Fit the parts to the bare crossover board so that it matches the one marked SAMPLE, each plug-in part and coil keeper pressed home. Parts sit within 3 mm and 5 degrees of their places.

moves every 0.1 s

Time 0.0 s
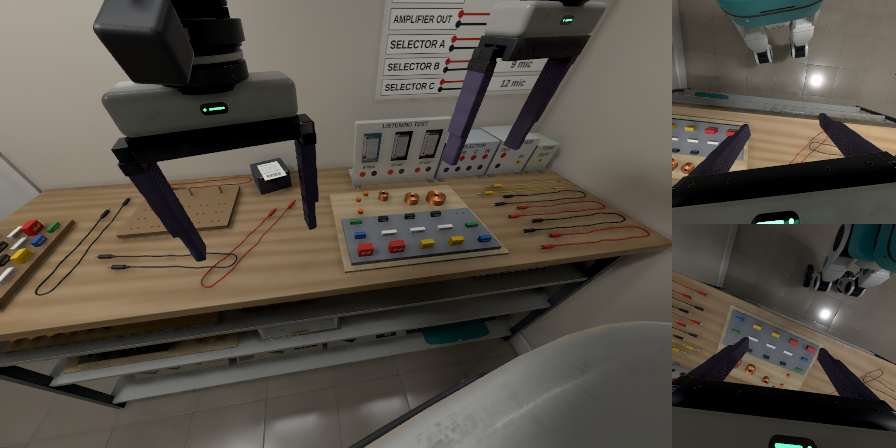C543 R561543336500600500408500460128e610490281 L476554300500600500408500460128e416494255 E477543

hold
B501500504
B504500515
B507500529
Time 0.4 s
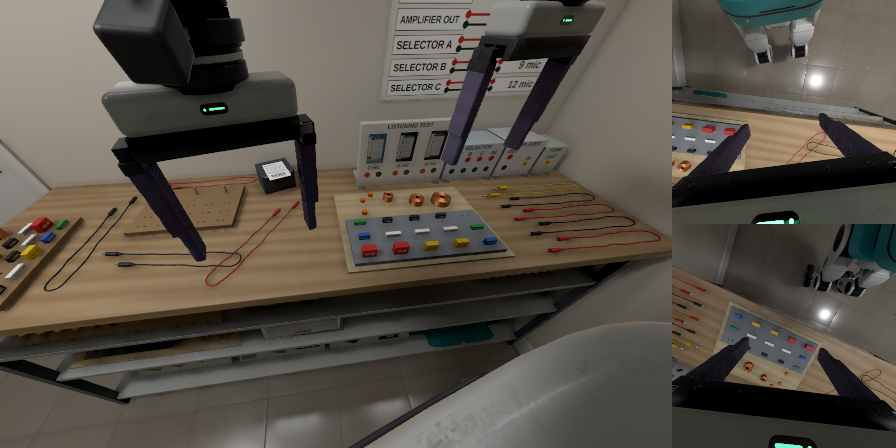C543 R561543336500600500408500460128e610491280 L476554300500600500408500460128e416494256 E477543

R498500501 B511500543
R498500501 B514501554
L498500500 B516501563
B517501568
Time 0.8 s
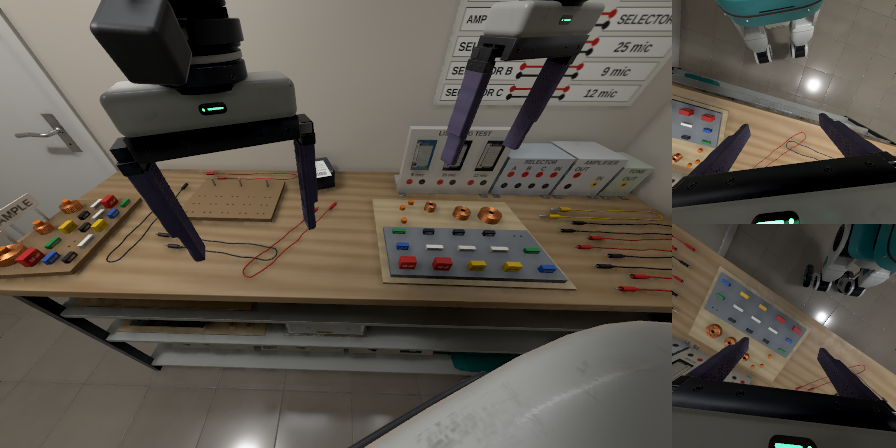C543 R560543336500600500408500460128e612490278 L476554300500600500408500460128e417494256 E477543

R499500500 B518501571
B518501571
B517501568
B515501562
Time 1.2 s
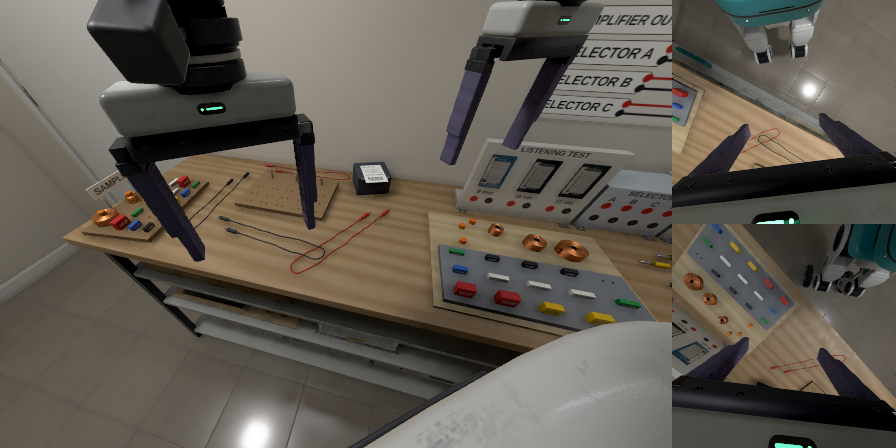C543 R560543336500600500408500460128e611490278 L476554300500600500408500460128e417494256 E477543

B513501552
B510501540
R501500499 L501500500 B507500527
R502500499 B503500514
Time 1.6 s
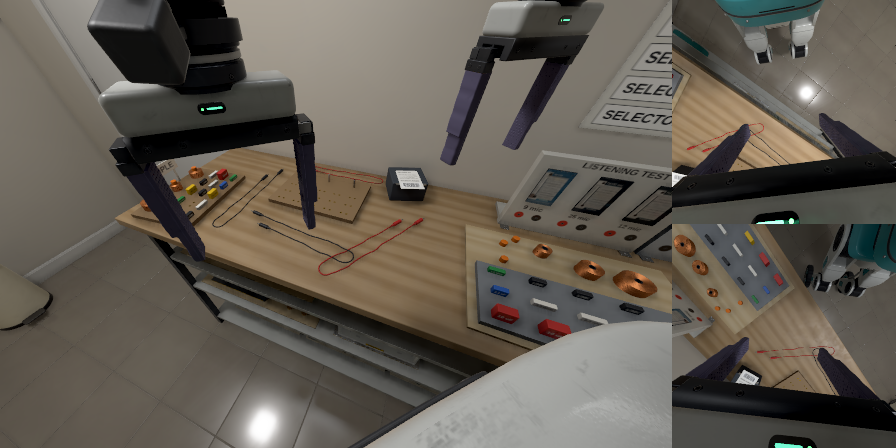C543 R560543336500600500408500460128e610490281 L476554300500600500408500460128e416494255 E477543

R503500499 L502500500 B501500507
B502500510
B503500512
B502500508
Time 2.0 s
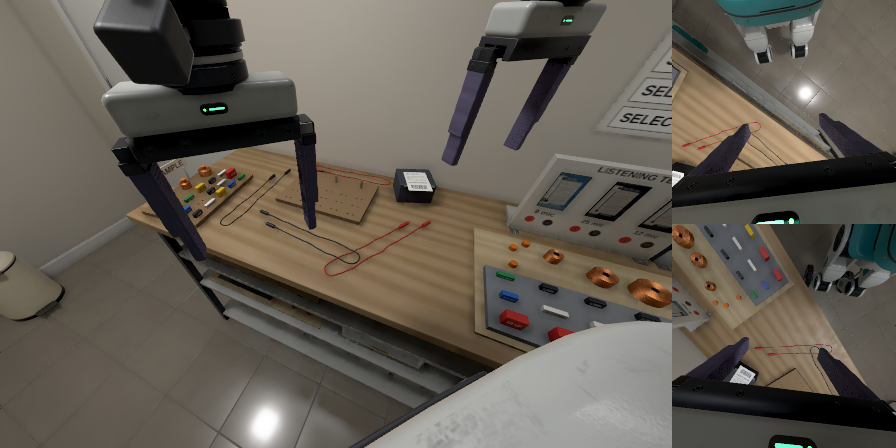C543 R561543336500600500408500460128e610491281 L476555300500600500408500460128e416494255 E477543

L500500500
hold
hold
hold
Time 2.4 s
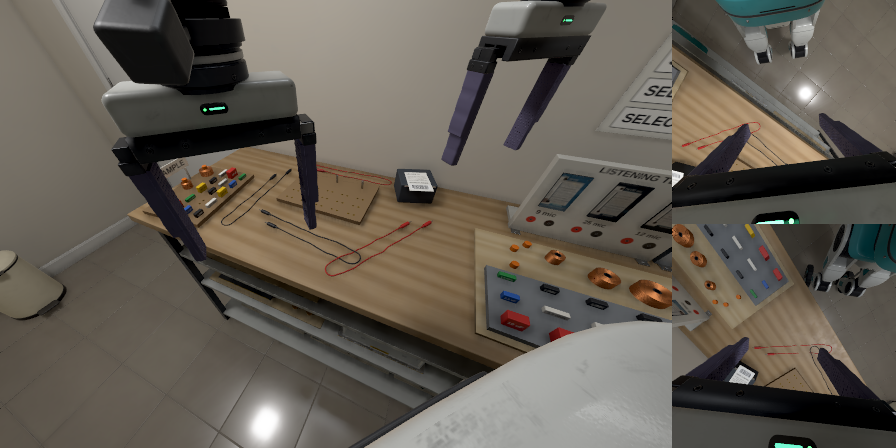C543 R561543336500600500408500460128e610491281 L476554300500600500408500460128e416494255 E477543

hold
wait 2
E490498
E465493
E432486
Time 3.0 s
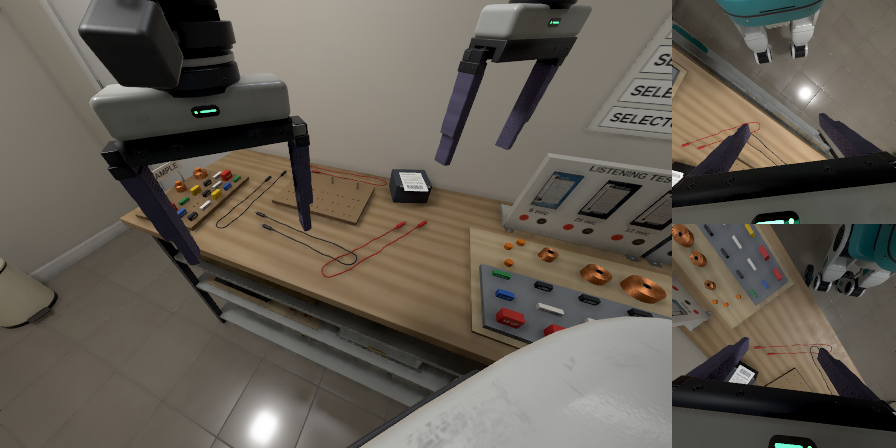C543 R556543339500600500410500456128e607491286 L473555298500600500410500456128e415495251 E474542

E402480
E385477
E385477
E404481
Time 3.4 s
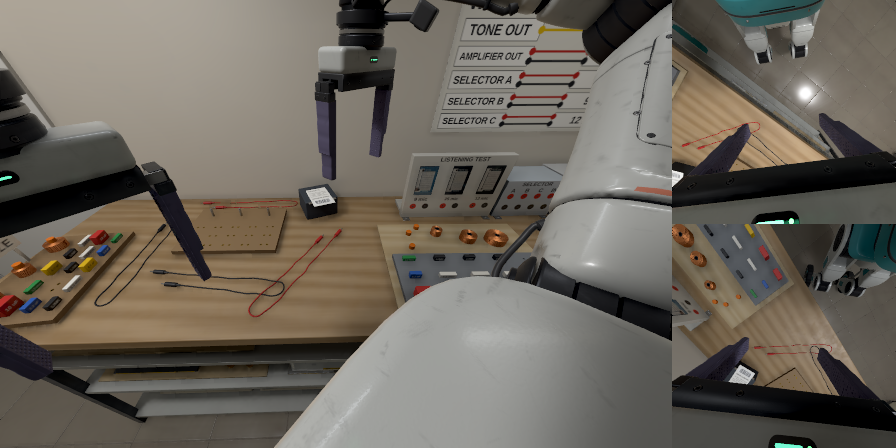C538 R502545351500600500438500421128e571493326 L445557278500600500439500421128e414497210 E448537

E437488
hold
hold
hold
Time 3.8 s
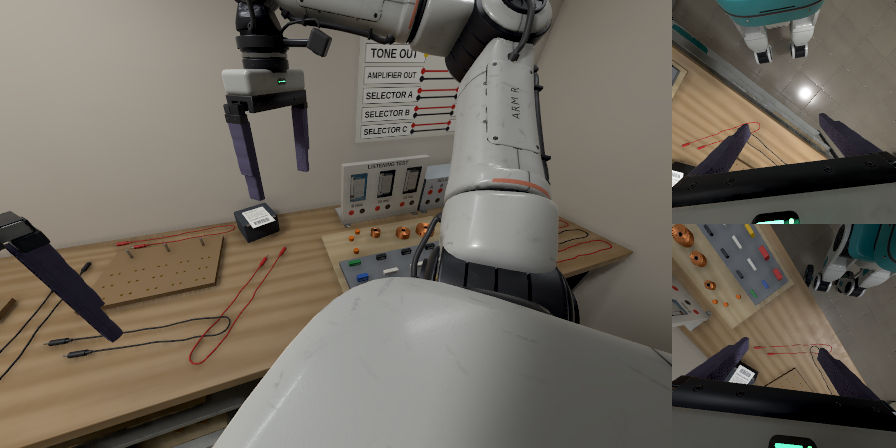C535 R475546347500600500457500410128e548494338 L435558264500600500457500410128e419498191 E436535

hold
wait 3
R500500501
R501500504500503501500
R504499509500506501500
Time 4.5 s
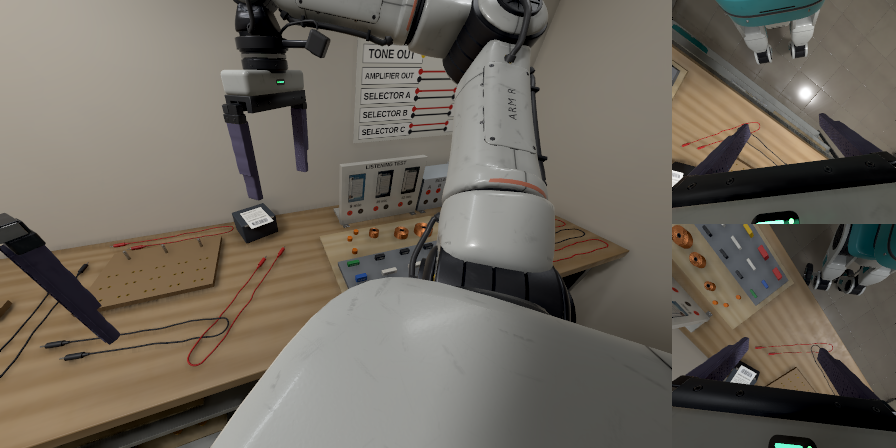C535 R475546349499600500454499411128e548494339 L435558264500600500457500410128e420498191 E436535

R506498515501509502500e507500498
R508498521501512503500e510500497
R511498526501515503500e512502498
R515499530501518504500e513504498
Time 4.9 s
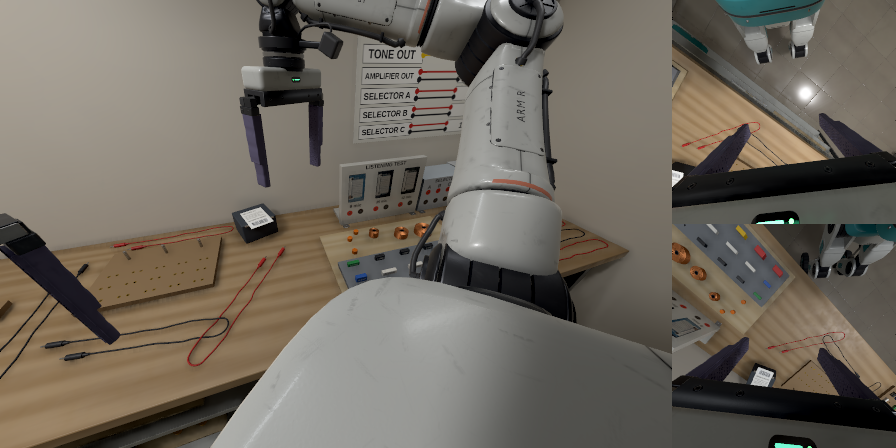C535 R479545359495600501437498422128e552495338 L435558264500600500457500410128e420498191 E436535

R519500534500520504500e516505498
R523501538500523504500e517506498
R527503541500525505500e518508497
R532505542500527505500e520510497
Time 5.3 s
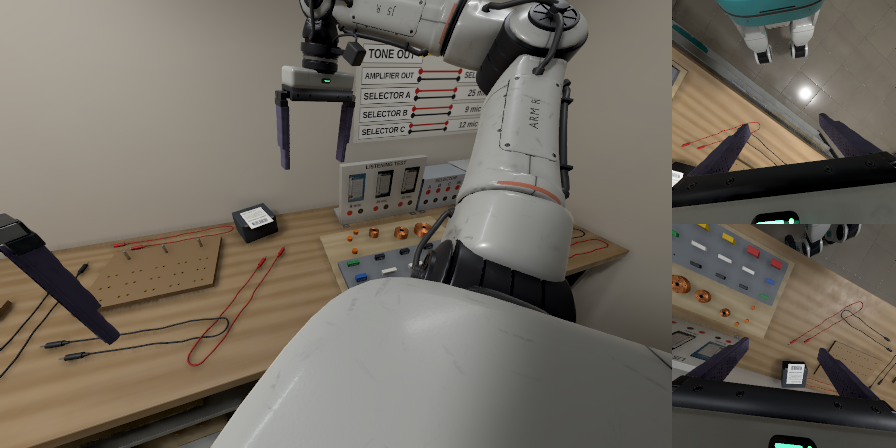C535 R490546376488599503414491449128e560498337 L435558264500600500457500410128e420498191 E436535

R538508543500529504500e520511498
R542512543499530504500e520512497
R546517542498530504500e519515498
R550521540498531504500
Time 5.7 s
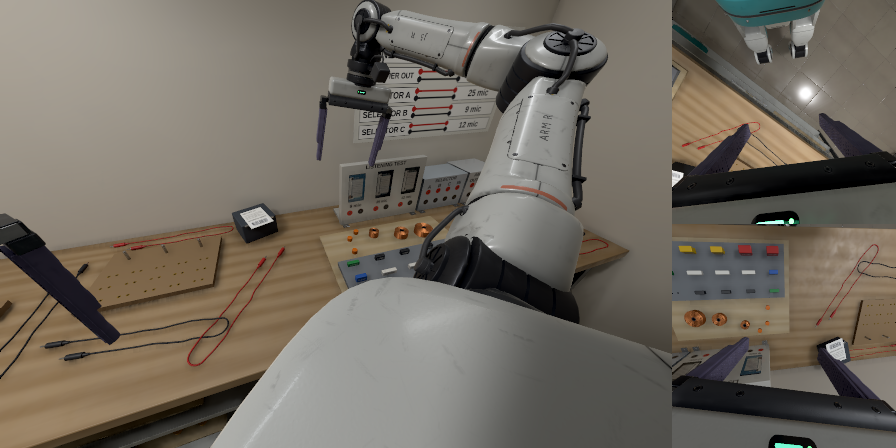C535 R509552394483598507402484493128e569504337 L435558264500600500457500410128e420498191 E436535

R552526536497531503500
R553530532496530502500e515518499
R553534528496530501500e514519500
R553537523496529500500e513520500
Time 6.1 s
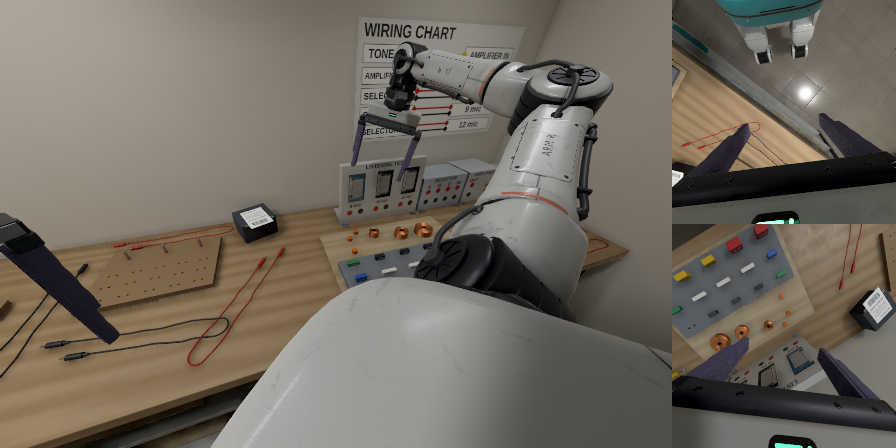C535 R532566408483598508410481539128e576513336 L435558264500600500457500410128e420498191 E436535

R551539519496528499500e511520501
R548540514495526498500e508519501
R545540510495524498500e506517502
R542539507496522497500e506518502
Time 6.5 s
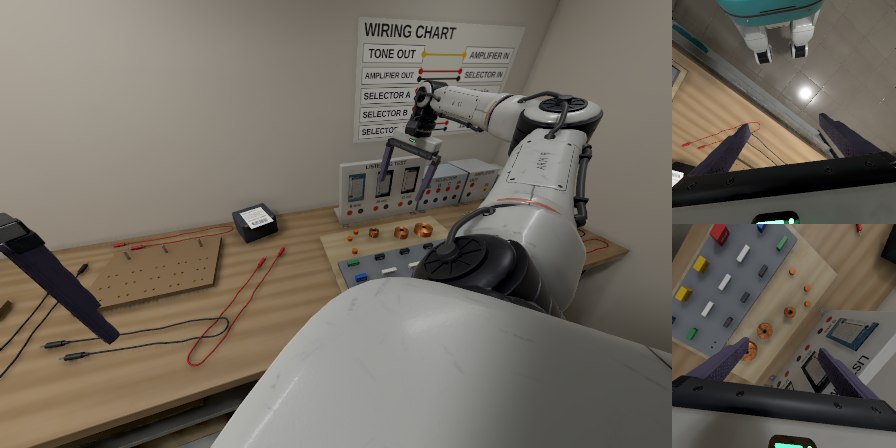C535 R553584414487599506432487572128e580521337 L435558264500600500457500410128e420498191 E436535

R538537504496521497500e505518502
R534535502496519496500e502516502
R531532500496516496500e501515502
R526528499497514496500e501513502
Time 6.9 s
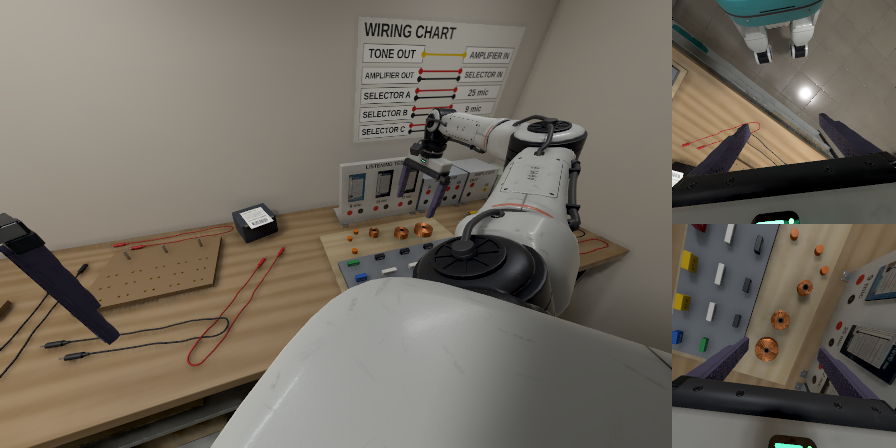C535 R568599415494600503453494588128e581529338 L435558264500600500457500410128e420498191 E436535

R522524499498512496500e500510503
R519520498498510496500e500509501
R515515498498508497500e499507502
R511511498499506498500e500505502
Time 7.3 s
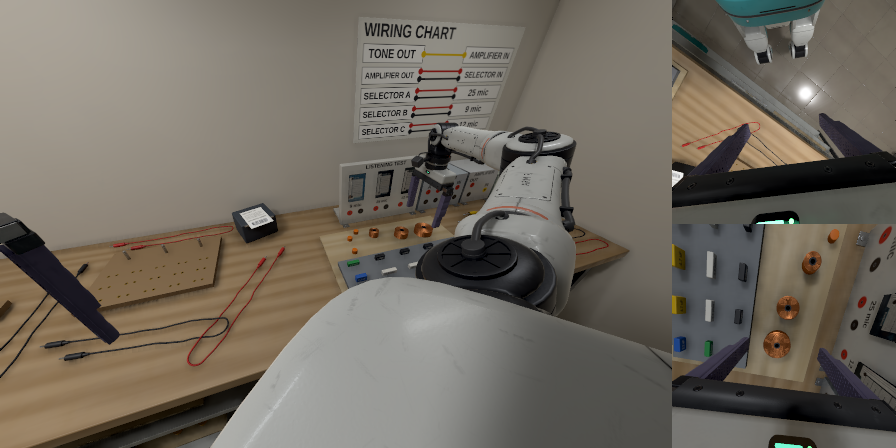C535 R575607414499600500466499594128e581533339 L435558264500600500457500410128e420498191 E436535

R508508499499504498500e499502500
R505505499e500501499
Re500502501
hold
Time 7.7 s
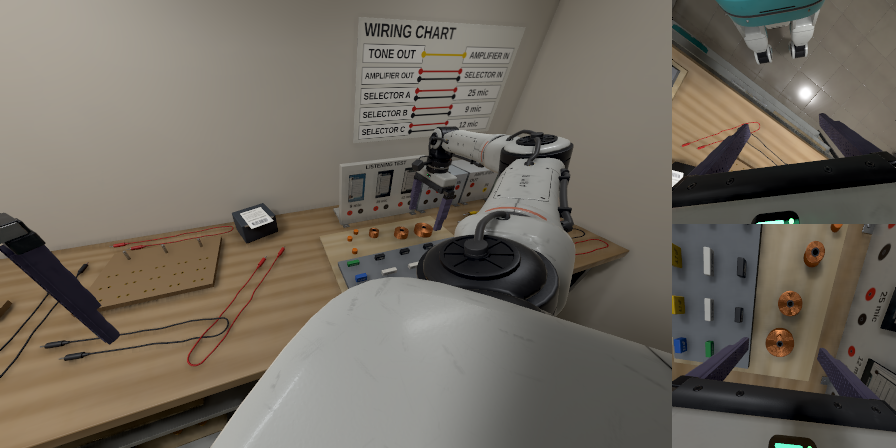C535 R577609414500600500469500595128e581534339 L435558264500600500457500410128e420498191 E436535

hold
R500501500500501500460
R501502499500501500460
R502503498501500500460
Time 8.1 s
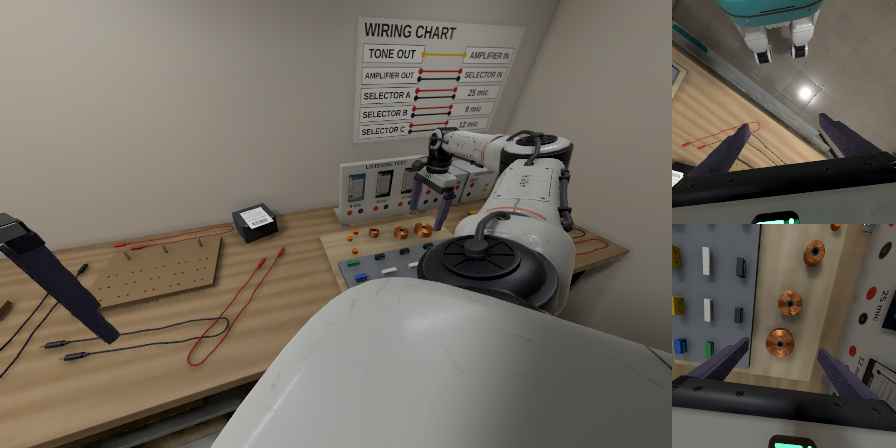C535 R577610413500600500469500595127e581534339 L435558264500600500457500410128e420498191 E436535

R503503497
R502503497500500500462
R501503498
R502503498
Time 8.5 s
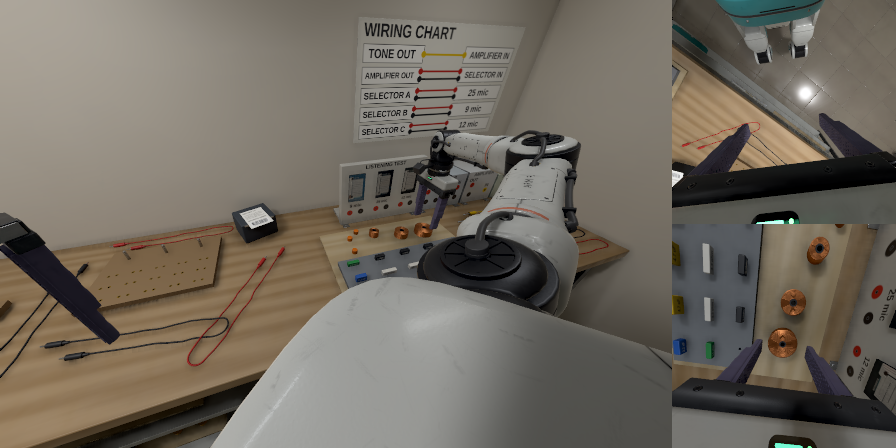C535 R578611412500600500469500595080e583534338 L435558264500600500457500410128e420498191 E436535

R502504498
R501510499
R500518500
R500521500
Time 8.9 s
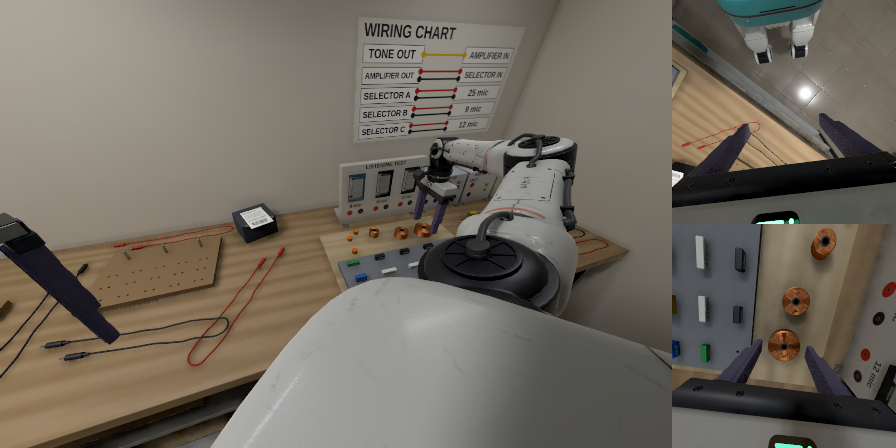C535 R579617412500600500469500595080e583535338 L435558264500600500457500410128e420498191 E436535

R500520500
R500514500
R500507500
hold
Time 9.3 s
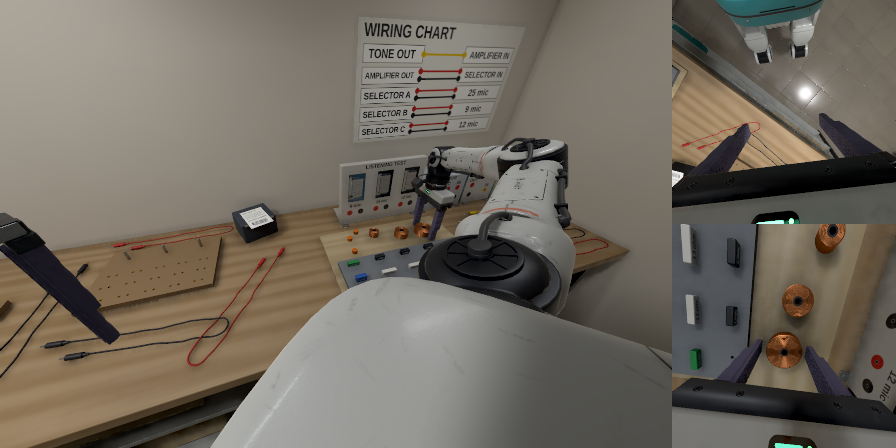C535 R579622412500600500469500595080e582536339 L435558264500600500457500410128e420498191 E436535

R500501500
R500500500500500500460
R500500500500500500460
R500500500500500500460
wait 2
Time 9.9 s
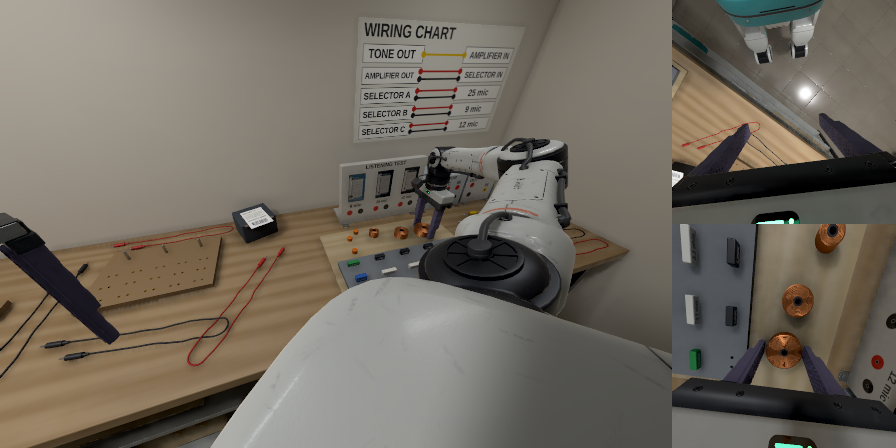C535 R579622412500600500469500595061e582536339 L435558264500600500457500410128e420498191 E436535

R500500500500500500460
R500500500500500500490
R500500500500500500490
R500500500500500500490
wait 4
R500493500 L498500490
R500485500 L497500479
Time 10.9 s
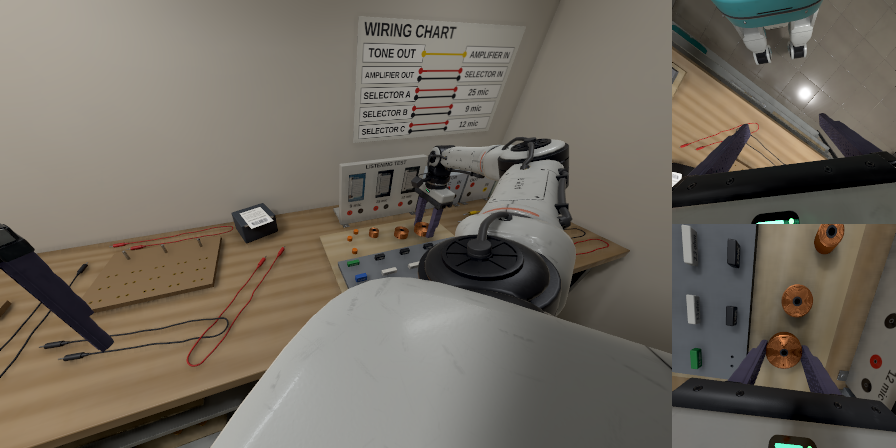C535 R578620412500600500469500595061e582536338 L435558261500600500457500410128e419498189 E436535

R498472498 L494499467
R494463497500501500500 L492500458
R487461493500504500500e508491491 L491500451e493502452
R478465489500506500500 L491500447e496504448
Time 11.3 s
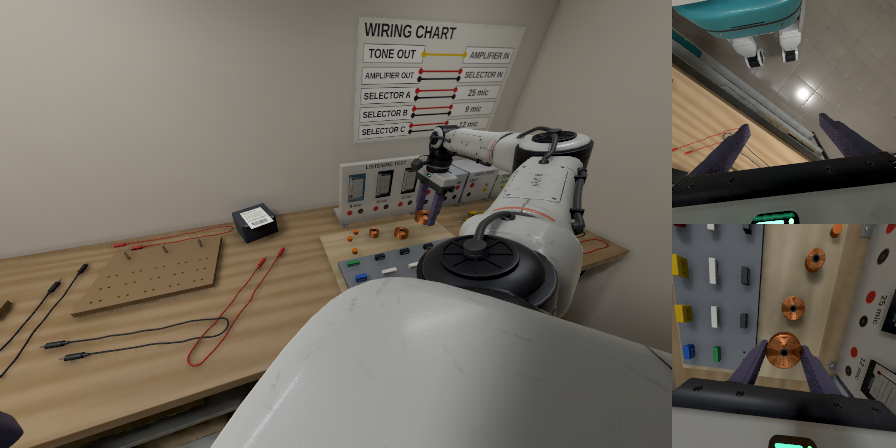C535 R574606410500600500473500596061e584532336 L432558242500600501457500410128e415499172 E436535

R470474485500508500500 L492500445e499508447
R464483482500509500500 L491500445
R461491480500510501500 L490500445
R460496480500511501500 L491500445
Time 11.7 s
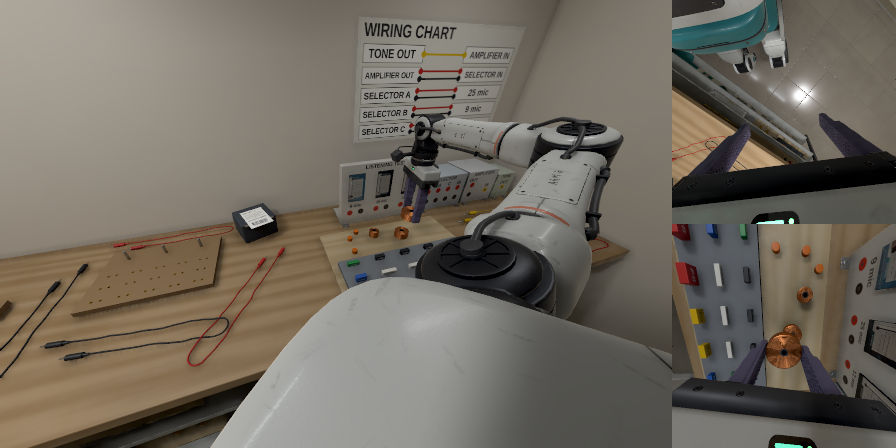C535 R559600402501600501487499599061e587528332 L428558218500600501457501410128e416504147 E436535

R460499480500511501500 L491499445
R459499480500511501500 L490499445
R460499480500511501500 L490500445e520523453
R461499480499510501500 L491500445
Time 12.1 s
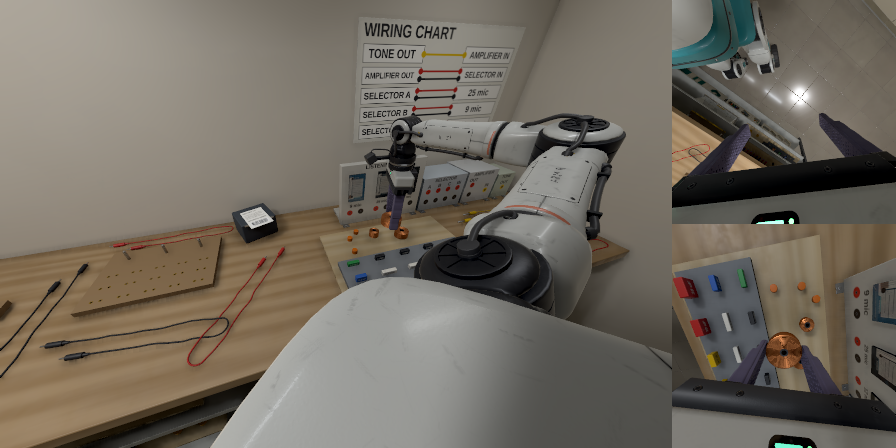C535 R541600393500600501504499600061e587527332 L424558194500600501457501410128e423515125 E436535

R468499484499508500500 L492500449
R478499489500506500500e496504505 L492500454
R488499494 L493499464e521512478
L495499475e519503484
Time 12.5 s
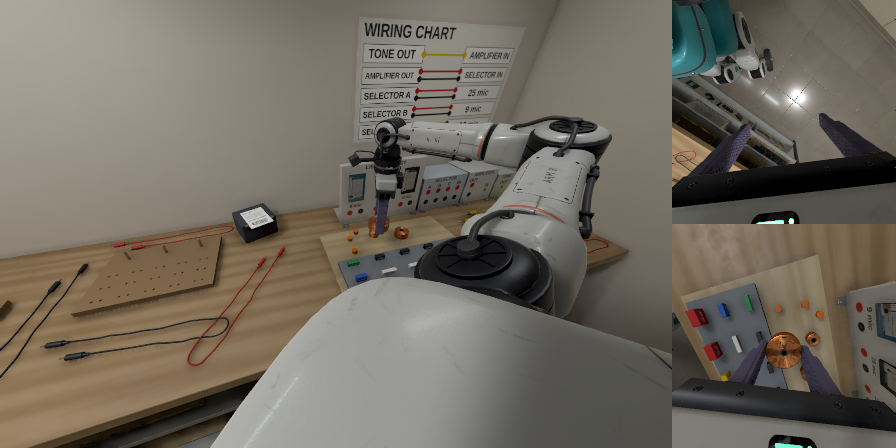C535 R533600388500600501511499599061e585528334 L421558176500600501457501410128e433525111 E436535

L497499487e511500491
hold
R500499501500501500500 L499500499
hold
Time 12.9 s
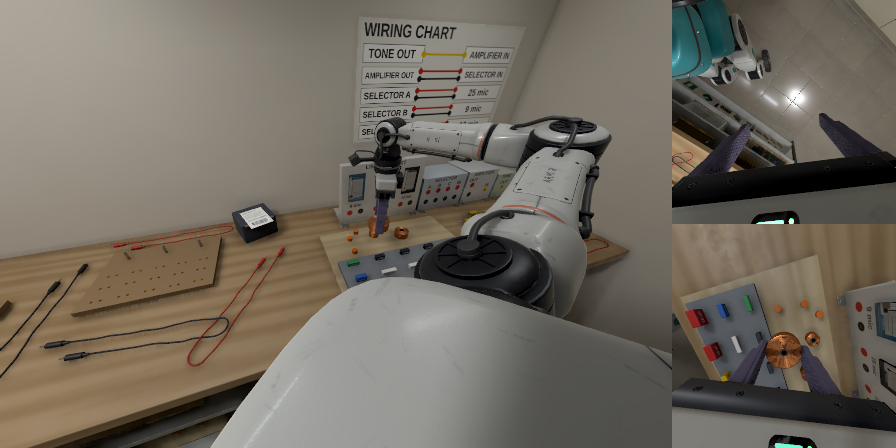C535 R533600389500600500512500599061e585528334 L421558174500600500457500410128e436525109 E436535

hold
hold
B503500506
B507500517
L499500500 B512500530
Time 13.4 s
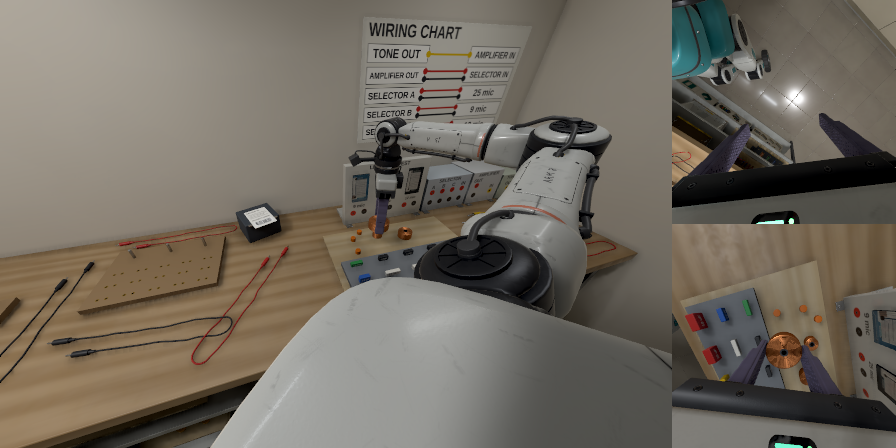C535 R533600389500600500512500599061e585528334 L421558174500600500457500410128e436525109 E436535

B517501542
R498498500 L500500499 B521501552
B524501560
B527502566
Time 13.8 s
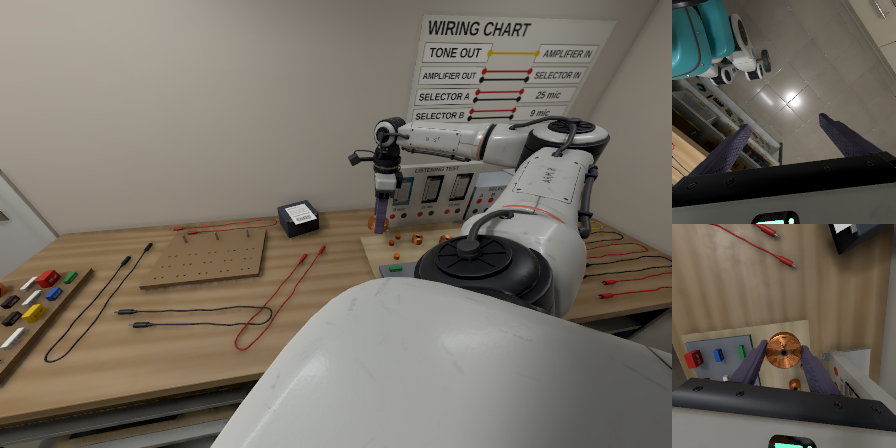C535 R532600389500600500512500599061e585528335 L421557174500600500457500410128e436525109 E436535

R500499499500499500500 B529502571
R499499499 B530502574
B530502575
L500500499 B530502574
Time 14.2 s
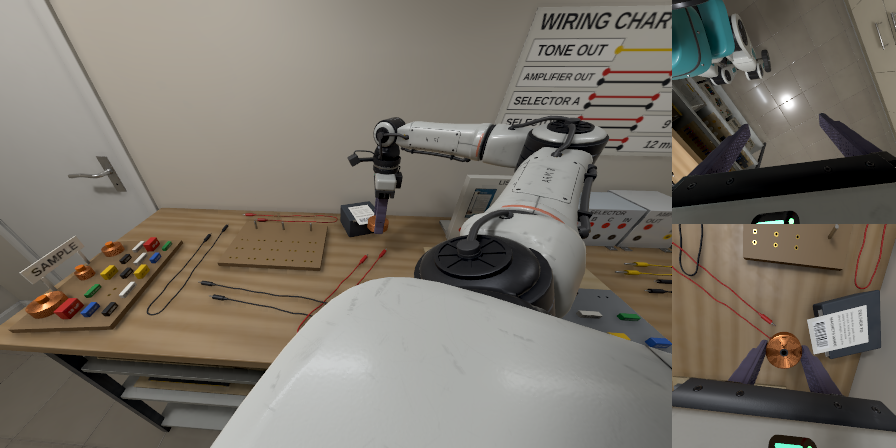C535 R532600389500600500511500599061e585528335 L421557174500600500457500410128e436525109 E436535

B528502571
B526502565
B523501557
B519501548
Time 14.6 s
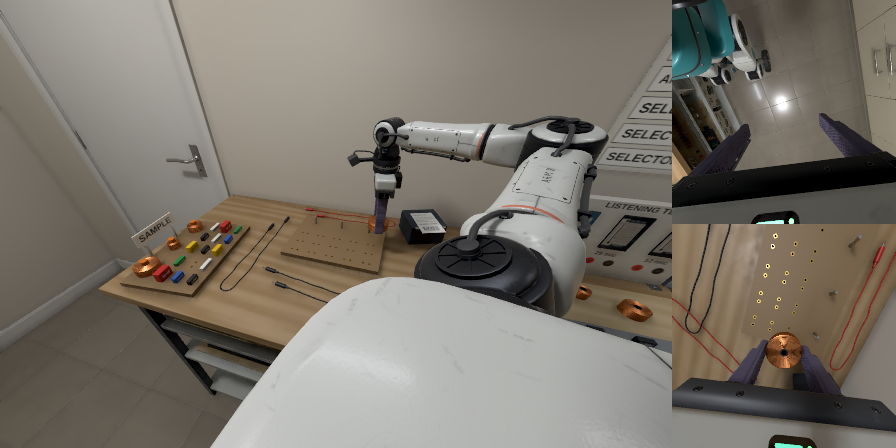C535 R532600389500600500511500599061e585528335 L421558174500600500457500410128e436525109 E436535

B515501538
R502498499 B511500527
L500500500 B506500515
R502499500 L500500501 B503500507
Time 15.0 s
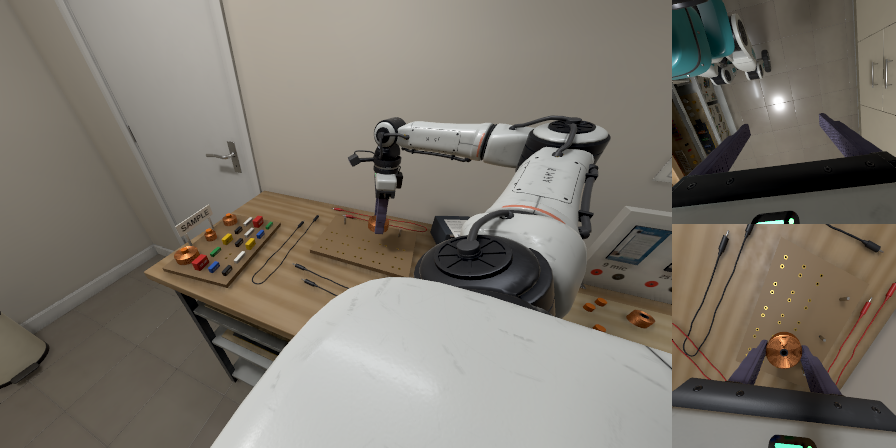C535 R533600389500600500511500599061e585528334 L421558174500600500457500410128e436525109 E436535

B504500510
R500498500500501500500 L500500500 B506500516
B506500514
hold
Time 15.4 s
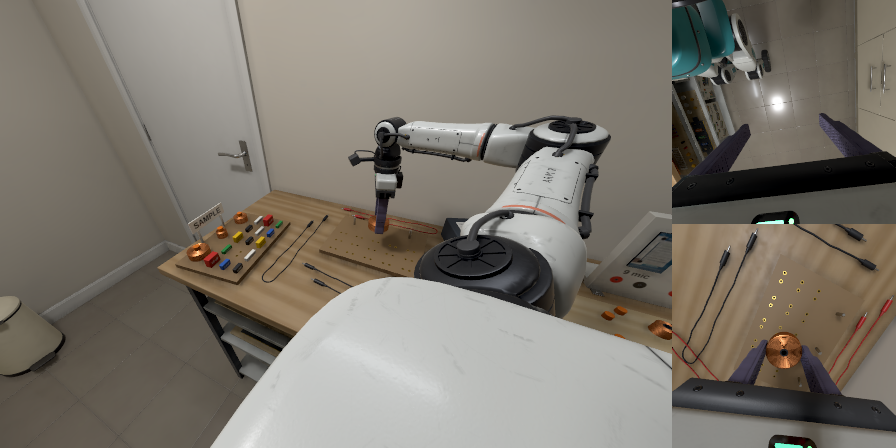C535 R533600389500600500512500599061e585528335 L421558174500600500457500410128e436525109 E436535

hold
hold
hold
hold
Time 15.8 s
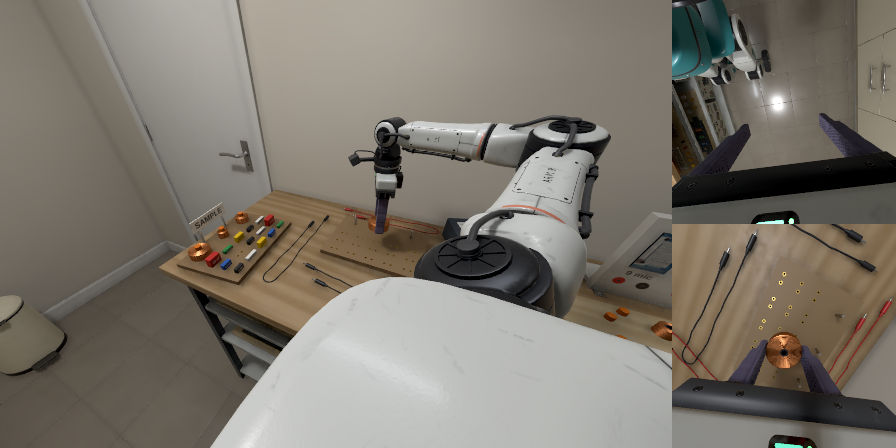C535 R533600389500600500512500599061e585528334 L421557174500600500457500410128e436525109 E436535

hold
R500499501
R497500506500502500500
R494500512500503500500
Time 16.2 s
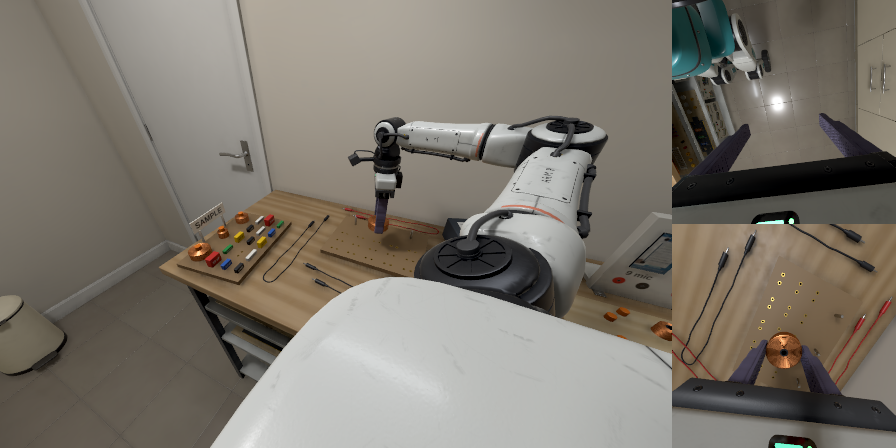C535 R532600390500600500513500599061e584528335 L421557174500600500457500410128e436525109 E436535

R491501521500505500500
R488501528500507500500
R487501530501508500500
R487500531501508500500
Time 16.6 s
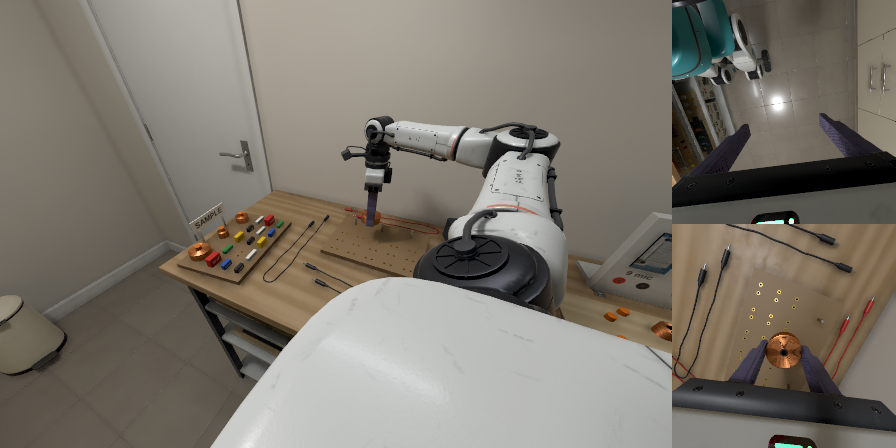C535 R528601401500600500522500597061e575533343 L421557174500600500457500410128e436525109 E436535

R487499531501508500500
R487501530501508500500
R487503530501508500500
R487504529501507500500
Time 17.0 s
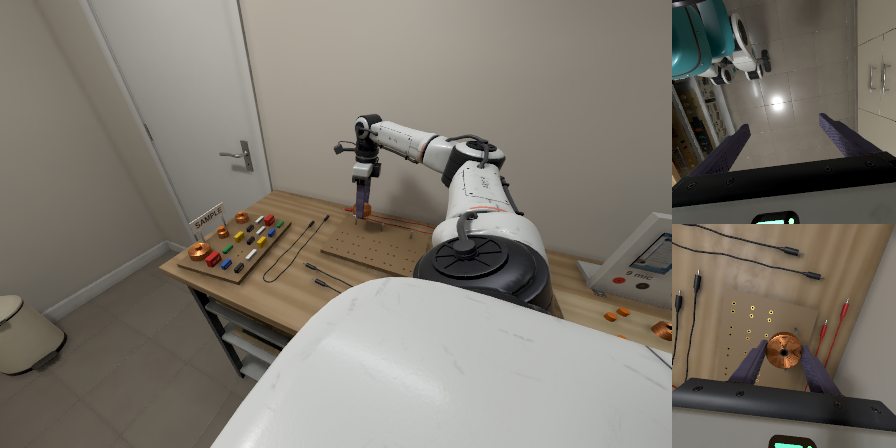C535 R522602414500600500534500594061e562541351 L421557174500600500457500410128e436525109 E436535

R490505521501505500500
R494506512501504500500
R498504506
R500502502501501500500
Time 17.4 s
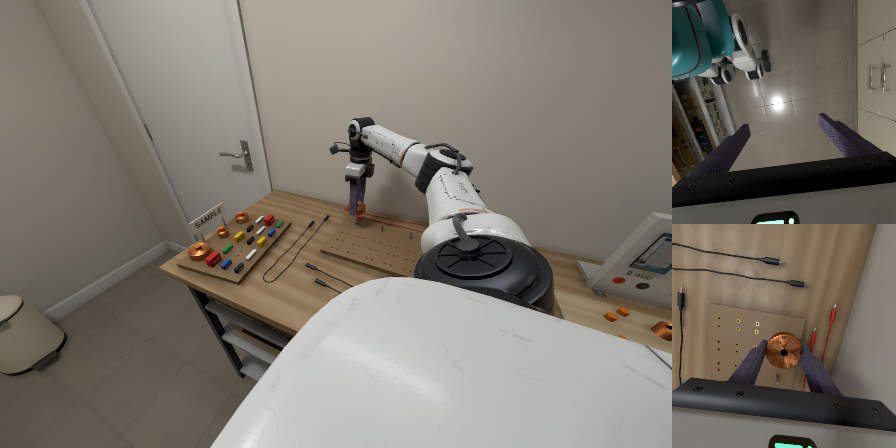C535 R519605421500600500540500592061e553545354 L421557174500600500457500410128e436525109 E436535

hold
hold
R500498500
hold
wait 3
